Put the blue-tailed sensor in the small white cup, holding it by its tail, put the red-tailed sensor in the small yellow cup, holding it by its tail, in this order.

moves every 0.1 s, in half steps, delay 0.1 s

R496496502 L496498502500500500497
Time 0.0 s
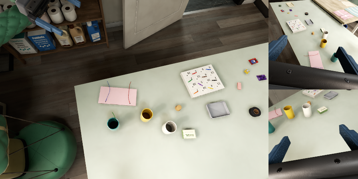C568 R524644198541544580590490459110e421698097 L454594347588537470465508407110e359664435

L498504501500502500500
L500514500501504502489
L505540497503512505500
L513570494506520508487
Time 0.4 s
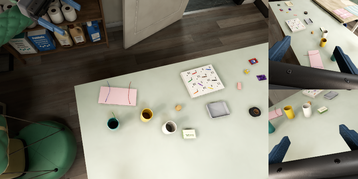C568 R523644198541544580590490459110e421698097 L455598346586539467461508408096e358667435

L515594490508528512500
L517604490508530512487
L517608490509532514500
L517610490509532514488
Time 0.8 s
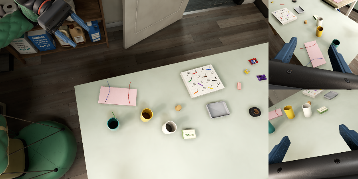C568 R523644199541544580590490459110e421698097 L460622344572550451440509421061e352677434

L515606490509532514500
L516606492509532514488
L516606492509532514500
L516604492509530514490
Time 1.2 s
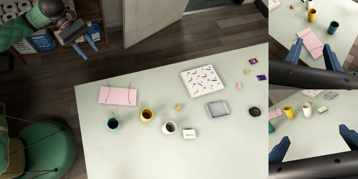C568 R523644199541544580590490459110e421698097 L463642342556558441424507435046e350686431

L516604492509528514500
L518602491508528512494
L517596490505526511500e521538474
L519588489505522511500e525538473
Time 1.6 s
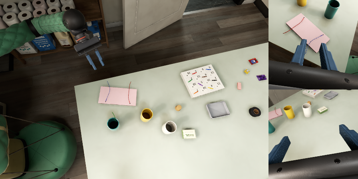C568 R523644199541544580590490459110e421698097 L468664340538566435412503452030e352693427

L520580491506516508500
L521574488505512506500
L517556490504508503500
L510532493
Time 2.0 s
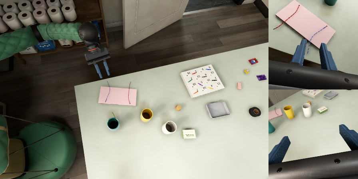C568 R523644199541544580590490459110e421698097 L472679337528569434408500461030e356698423

L503512496500502500500
hold
hold
hold
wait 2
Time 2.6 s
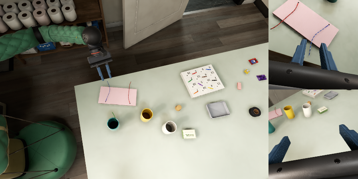C568 R523644198541544580590490459110e421698097 L473681337527569433408500462030e356699422

L497494504
L495494504
hold
hold
hold
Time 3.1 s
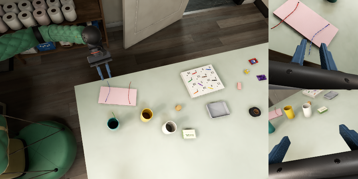C568 R523644199541544580590490459110e421698097 L473681337528569433408500462030e356699423

L500510496500498500495
L503524492502498499491
L504538489502496499500
L504544489500496500500
L501542493
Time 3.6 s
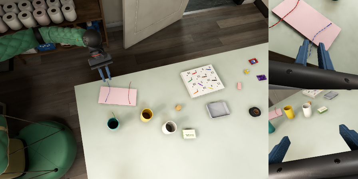C568 R523644199541544580590490459110e421698097 L474687335529570435409500460021e355702421

L501534497
L498522501
L497512499
L498502501
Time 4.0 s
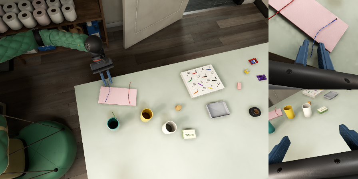C568 R523644199541544580590490459110e421698097 L474694334529570435409500459021e353704420

hold
L498498501500500500479
hold
hold
hold
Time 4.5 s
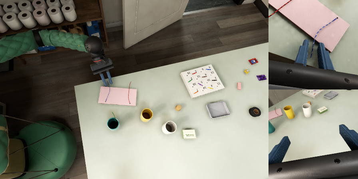C568 R523644199541544580590490459110e421698097 L474694334529570435409500459001e353704420

hold
hold
hold
hold
L498492501
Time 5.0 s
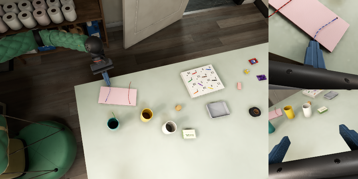C568 R523644199541544580590490459110e421698097 L474694334529570435409500459000e353704420

L498482501
L498464501
L496450502
L496440502
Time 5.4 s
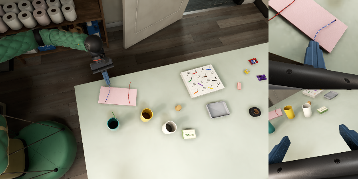C568 R523644199541544580590490459110e421698097 L474689334529570435409500459000e355702421

L498434501
L497438499
L496448500
L498466501
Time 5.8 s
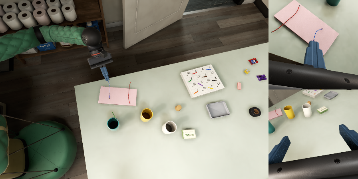C568 R523644199541544580590490459110e421698097 L474677334529570435409500459000e360697422

L498480501
hold
hold
hold
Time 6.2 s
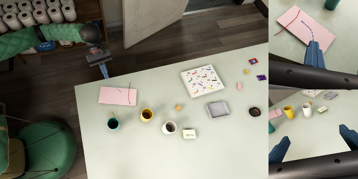C568 R523644199541544580590490459110e421698097 L474674334529570435409500459000e361696422

hold
hold
hold
hold
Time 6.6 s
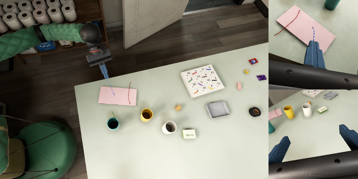C568 R523644199541544580590490459110e421698097 L474674334529570435409500459000e361696422

hold
hold
hold
hold
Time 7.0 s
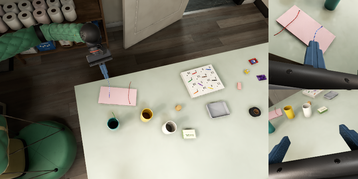C568 R523644199541544580590490459110e421698097 L474674334529570435409500459000e361696422

hold
hold
hold
hold
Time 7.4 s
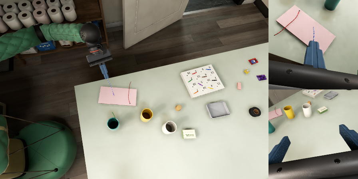C568 R523644199541544580590490459110e421698097 L474674334529570435409500459000e361696422

hold
hold
hold
hold
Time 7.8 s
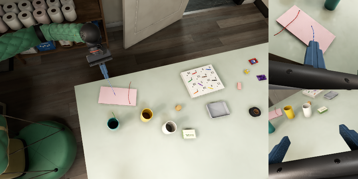C568 R523644199541544580590490459110e421698097 L474674334529570435409500459000e361696422

hold
hold
hold
hold
